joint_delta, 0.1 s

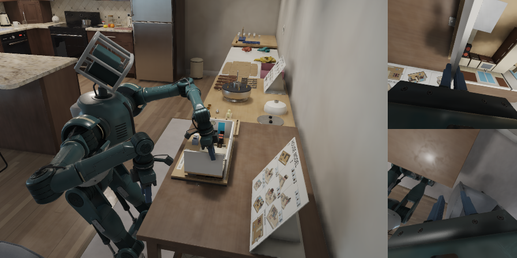R joints 109 81 -91 119 -78 104 3, 351 -357 188, 0 1 -100, 61 -79 -1, 39. L joints 105 10 -101 81 -90 80 70, 535 -2 151, 28 1 -96, 0 100 2, 8. Torso joints 372. Base. Camera 669 -1097 855, -18 87 -46, 98 21 1

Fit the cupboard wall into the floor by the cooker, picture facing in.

L483504504478516498474498 B500500500
